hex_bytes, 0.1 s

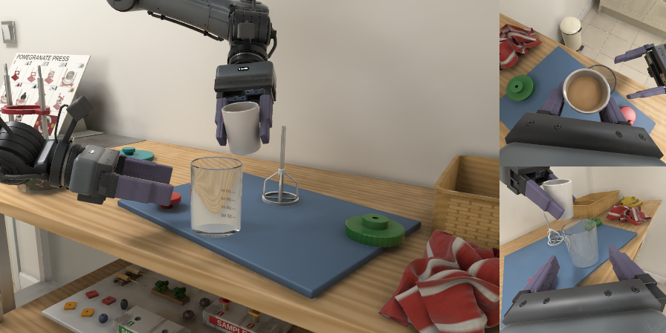R -124 187 609, 95 24 18, 18 0 -98, 94. L -7 118 659, -3 78 -63, -98 11 18, 58. Base. Camera 275, 1 25 97, 100 -3 0

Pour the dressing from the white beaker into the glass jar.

8008008008008008000007FC802802800800800800800800800
